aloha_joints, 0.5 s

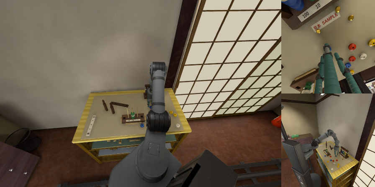R joints 54 -10 55 99 -8 31 -29, 430 -396 56, -1 1 -100, -39 -92 0, 48. Torso joints 829. Base. Camera 2 115 867, 54 -46 -70, -65 -76 0
[0.948, -0.180, 0.953, 1.726, -0.140, 0.548, -0.503, 0.37, 0.829, 0.000, 0.000, 0.000]

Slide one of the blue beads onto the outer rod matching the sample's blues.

[0.948, -0.181, 0.954, 1.735, -0.133, 0.524, -0.497, 0.37, 0.829, 0.000, 0.000, 0.000]
